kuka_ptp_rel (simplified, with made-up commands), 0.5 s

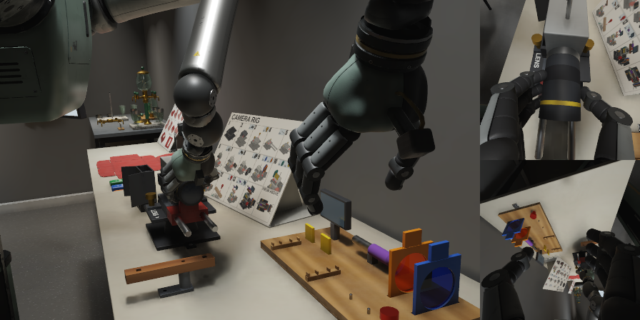R joints 123 77 -122 108 -72 31 -56, 455 -351 278, 0 47 -88, -100 0 0, 80, tips 0 -50 145, 23 47 147, 0 48 147, -23 47 147. L joints 104 -12 -139 119 -73 21 37, 299 208 136, -14 71 -69, 98 19 0, 51, tips 0 37 144, 23 -27 146, 0 -32 147, -23 -29 147. Torso joints 879. Base. Camera 262 -779 406, 16 96 -21, 98 -17 -5

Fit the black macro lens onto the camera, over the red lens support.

R: PTP_REL {A1 -0.03, A2 0.00, A3 -0.04, A4 -0.16, A5 -0.01, A6 0.06, A7 -0.17}
R: GRIP(80.1)
L: PTP_REL {A1 -0.01, A2 -0.08, A3 0.05, A4 -0.12, A5 -0.06, A6 0.11, A7 -0.05}
L: GRIP(59.4)
L: SET_thumb({thumb_x 0.0, thumb_y 12.8, thumb_z 1.1})
L: SET_index({index_x 0.0, index_y -9.6, index_z 1.1})
L: SET_middle({middle_x 0.0, middle_y -10.9, middle_z 1.1})
L: SET_ring({ring_x 0.0, ring_y -10.4, ring_z 1.2})
